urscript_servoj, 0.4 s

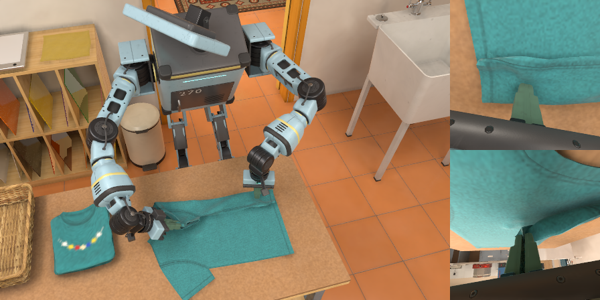R joints 118 31 -113 45 -24 78 68, 634 -218 858, -14 73 -66, -95 -29 -12, 3. L joints 124 21 -110 84 -84 72 -137, 558 101 816, 0 0 -100, -31 -95 0, 0. Torso joints 372. Base. Camera 1370 -240 2048, -64 17 -75, 26 97 0
servoj([2.0592, 0.5478, -1.9777, 0.7908, -0.4105, 1.3533, 1.1823]) # right
rq_move(248) # right
servoj([2.1581, 0.3637, -1.9157, 1.4631, -1.4695, 1.2638, -2.3836]) # left
rq_move(255) # left
set_torso([0.372])
set_base([0.000, 0.000, 0.0000])

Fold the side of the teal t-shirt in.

servoj([1.9864, 0.4496, -1.9764, 0.5881, -0.3828, 1.4169, 1.2317]) # right
rq_move(254) # right
servoj([2.1555, 0.3640, -1.9170, 1.4621, -1.4690, 1.2631, -2.3853]) # left
